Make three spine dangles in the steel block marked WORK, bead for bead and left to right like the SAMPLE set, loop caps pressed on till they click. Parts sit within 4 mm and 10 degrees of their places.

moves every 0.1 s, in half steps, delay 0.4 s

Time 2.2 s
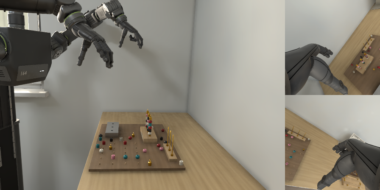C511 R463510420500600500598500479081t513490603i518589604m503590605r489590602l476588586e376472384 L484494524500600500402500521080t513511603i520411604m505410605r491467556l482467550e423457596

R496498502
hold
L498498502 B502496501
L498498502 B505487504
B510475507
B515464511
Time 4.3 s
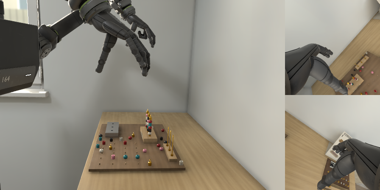C511 R488510370500600501600500491081t513490603i518589604m503590605r489590602l476588586e407470324 L496494477500600500400500509080t513511603i520411604m505410605r491467556l482467550e427455541

hold
R486500486 L503510492502504498500t500497501i500505501m500503500
R467498480 L503524492503510494500t500492501i500511501m500508500
R437496465 L506546487506518487500t500488501i500514501m500512500
R415498452 L510566481510524481500t500489500i500512500m500512500
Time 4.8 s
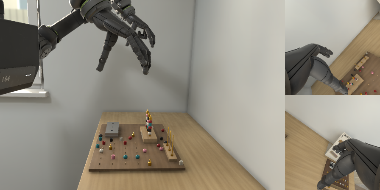C511 R489510371500600500600500491081t513490603i518589604m503590605r489590602l476588586e407470323 L496494477500600500400500509080t513511603i520411604m505410605r491467556l482467550e427455539

R400500440 L517584472513530476500t500489500i500511500m500512500
R399500436 L520594467513536474500t500488500i500511500m500512500e532528494
R415500444 L522600465515538474500t500486500i500511500m500512500e536538496
R435500460 L522600467513538472500t500488500i500512500m500512500e542556499
R461500479 L522602469513538472500t500490500i500511500m500512500
